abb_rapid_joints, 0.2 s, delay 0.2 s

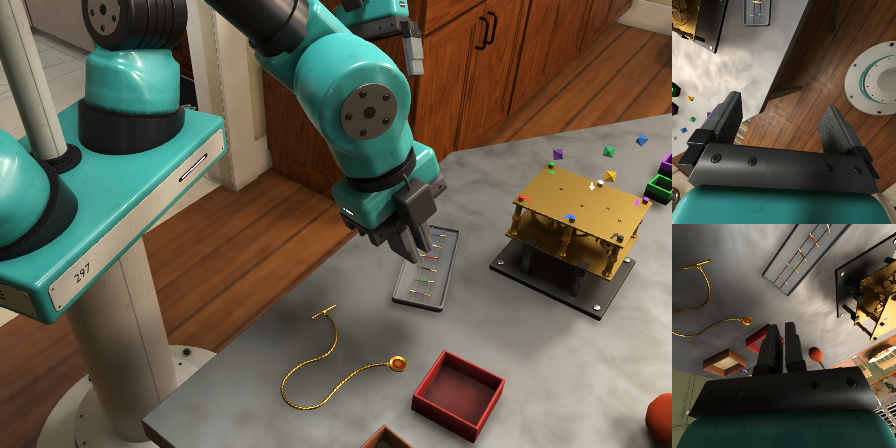R joints -16 30 116 -35 23 74, 613 -131 120, 29 18 -94, 45 84 30, 8. L joints -13 13 135 2 10 94, 469 173 142, 36 -40 -84, -92 -4 -38, 94. Camera 738 -626 564, -30 71 -64, 92 39 1
T_ROB_R: MoveAbsJ [-15.9,29.8,116.2,-35.0,23.5,73.7], vmax, fine, tool0;
T_ROB_R: g_MoveTo 7.5;
T_ROB_L: MoveAbsJ [-12.9,12.8,134.7,2.5,10.4,94.3], vmax, fine, tool0;
T_ROB_L: g_MoveTo 94.0;

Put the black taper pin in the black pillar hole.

T_ROB_R: MoveAbsJ [-19.2,38.9,117.7,-74.6,23.9,84.6], vmax, fine, tool0;
T_ROB_R: g_MoveTo 8.8;
T_ROB_L: MoveAbsJ [-12.9,12.8,134.7,2.8,10.4,94.1], vmax, fine, tool0;
